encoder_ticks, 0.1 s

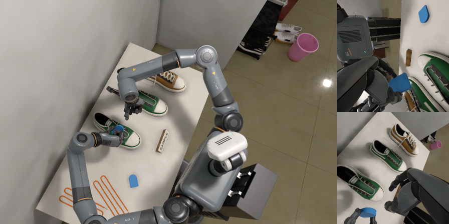R joints 108 58 -98 93 -61 86 -42, 487 -46 272, -14 56 -81, -6 -83 -56, 16, tips 17 24 124, 25 68 125, 6 44 75, -13 40 67. L joints 73 64 -81 89 -30 77 8, 494 43 234, 16 -79 -59, 99 10 13, 24, tips 17 -18 124, 26 -71 125, 6 -45 63, -14 -43 56. Torso joints 658. Base. Camera 227 271 1452, 9 -34 -93, -84 -53 11
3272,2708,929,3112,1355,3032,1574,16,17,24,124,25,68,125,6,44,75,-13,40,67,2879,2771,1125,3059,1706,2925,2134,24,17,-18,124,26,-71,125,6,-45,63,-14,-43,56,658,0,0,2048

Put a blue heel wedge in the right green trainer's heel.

3272,2709,929,3112,1355,3031,1574,16,17,24,124,25,68,125,6,44,75,-13,41,67,2791,2819,1156,3194,1763,2712,2213,9,19,-29,122,25,-61,123,6,-45,63,-13,-42,56,658,0,0,2048
